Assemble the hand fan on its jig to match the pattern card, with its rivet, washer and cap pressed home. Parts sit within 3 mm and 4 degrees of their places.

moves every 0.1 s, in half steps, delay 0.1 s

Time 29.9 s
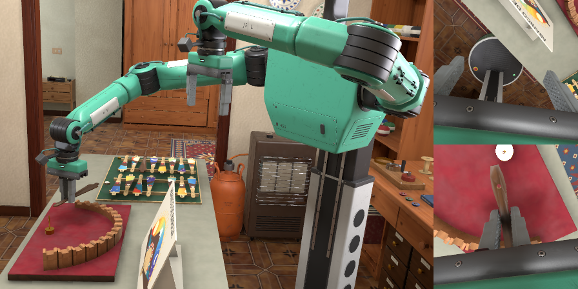C516 R398647569500600500403500526014e442563644 L500558520500600500433500574110e570515464

R487530485500488500500
R493522498
hold
hold
hold
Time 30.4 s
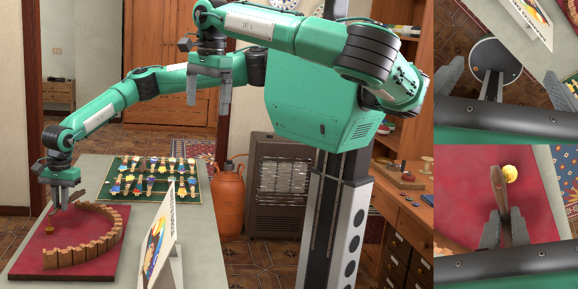C516 R397651566500600500401500517014e442565640 L500558521500600500433500574110e570515464

hold
hold
R498504499
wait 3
R488508501
R480510504502500499500
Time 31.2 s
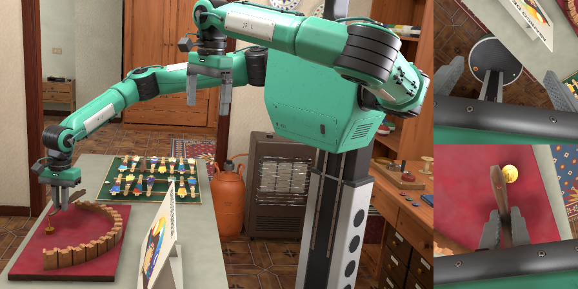C516 R396651566500600500401500517014e442565640 L500558521500600500433500574110e570515464

R482510503
R488508501
R494510500
R496512499
R496514499
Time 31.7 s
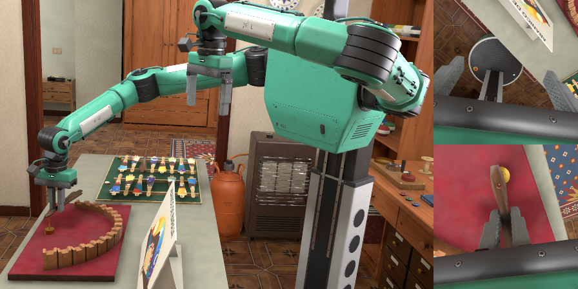C516 R394653567500600501401500517014e443566637 L500558521500600500433500574110e570515464

R496512499
R498510499
hold
R496504501
hold
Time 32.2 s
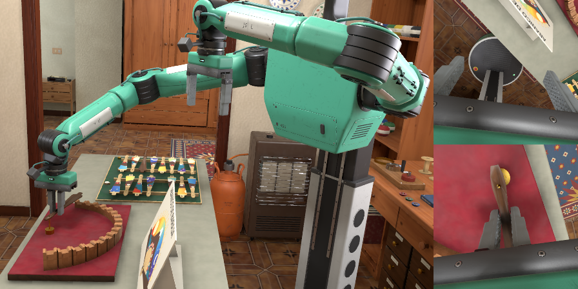C516 R394655567500600501401500517014e443567637 L500558521500600500433500574110e570515464

hold
R498512501
R498522501
R496534499
R496540499
R498536501
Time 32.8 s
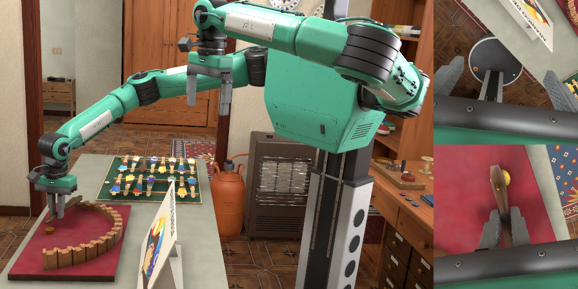C516 R394659567500600501401500517014e444570635 L500558521500600500433500574110e570515464

R498526501
R496516501
R496508501500502500510
R498506501500500500508
R498506501500500500500
